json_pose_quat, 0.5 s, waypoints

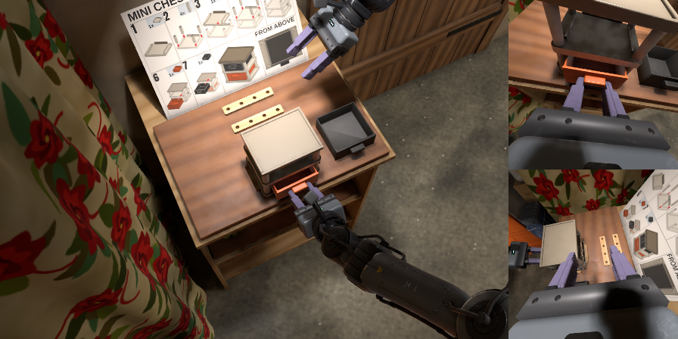R 518 -44 998, 66 39 -64, 51 -86 1, 60. L 497 191 816, 43 -72 -55, -86 -52 1, 35. Base. Camera 495 607 1887, 10 -40 -91, -99 -10 -7
{"right": {"position": [0.518, -0.044, 0.998], "rotation": [0.110, -0.874, -0.241, -0.408], "gripper": 0.060}, "left": {"position": [0.497, 0.191, 0.816], "rotation": [0.237, 0.766, -0.431, 0.413], "gripper": 0.035}, "base": [0.000, 0.000, 0.000]}

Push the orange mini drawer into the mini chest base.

{"left": {"position": [0.512, 0.167, 0.815], "rotation": [0.237, 0.766, -0.431, 0.414], "gripper": 0.025}}
